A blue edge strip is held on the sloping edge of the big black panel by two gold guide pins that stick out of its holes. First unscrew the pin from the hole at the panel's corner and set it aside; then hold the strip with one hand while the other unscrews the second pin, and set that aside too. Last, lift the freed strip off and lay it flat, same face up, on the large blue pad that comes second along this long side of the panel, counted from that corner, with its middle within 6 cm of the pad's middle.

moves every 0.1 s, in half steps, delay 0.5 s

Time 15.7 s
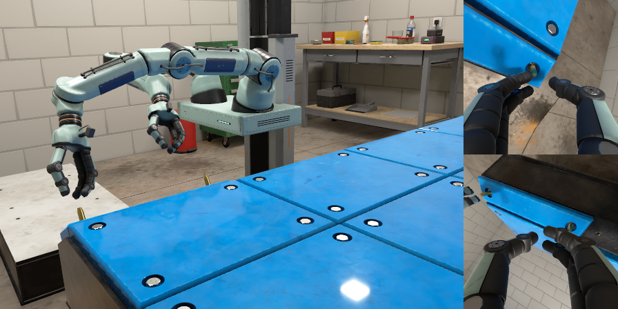C516 R446584583520558421580537547008t500484677i515514678m485514678e377528706 L392595514511584447459456420030t500527677i515475678m485475678e455519601

R494496498498508492500
R497496498500506493500
R497496498502506494500
R498496499501504496500
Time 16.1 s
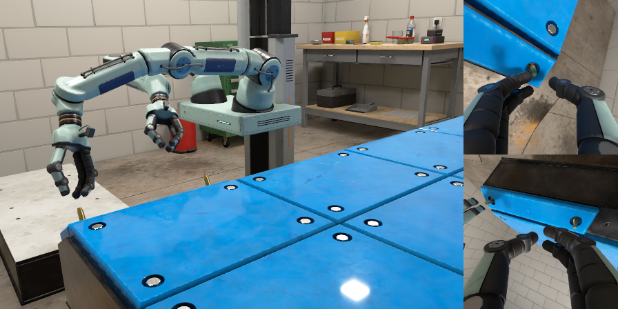C516 R445582582518557420587528540008t500484677i515514678m485514678e377530706 L392595514511584447459456420030t500527677i515475678m485475678e455519601

R498498499499502497500
hold
hold
R500502500 L500500500t500499500
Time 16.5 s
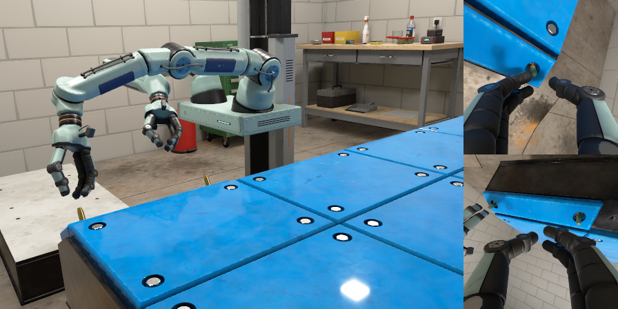C516 R443581581517556419591523535008t500484677i515514678m485514678e376532707 L392595514511584447459456420030t500527677i515475678m485475678e455519601

R502508494 L501504498501504498500t500498500i500501500m500501500
R504514486 L502510497501506496500t500495498i500503499m500503499
R512526472 L507518493502512494500t500499500i500501500m500501500
R517540461 L508526491501516491500t500497499i500502499m500502499
R522550450 L511530488502516489500t500501501i500500501m500500501
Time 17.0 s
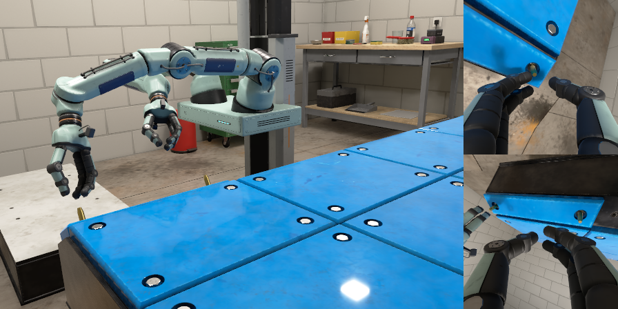C516 R443581581517555418592521533008t500484677i515514678m485514678e376533707 L392595514511584447459456420030t500527677i515475678m485475678e455519601

R522556445500502500500 L511536488502516489500t500498501i500503501m500503501
R522558442 L512532486503512492500t500499500i500501500m500501500
R524558444 L511528488501508496500t500499500i500501500m500501500
R520554448 L507524490t500499500i500502500m500502500
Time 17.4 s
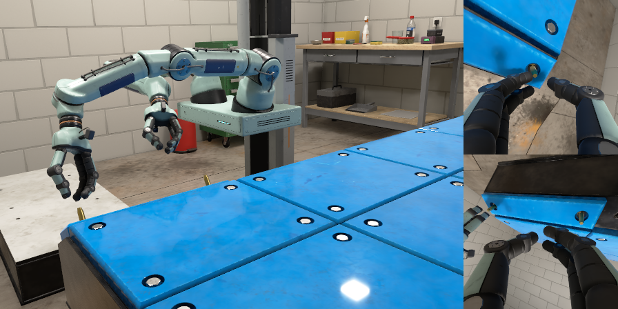C516 R445586577517556419592521533008t500484677i515514678m485514678e380537702 L393598512511584447452458423025t500524676i515476678m485476678e455520600

R519546457 L507518490
R516538470 L504512493
R511530481 L502508497
R507524486
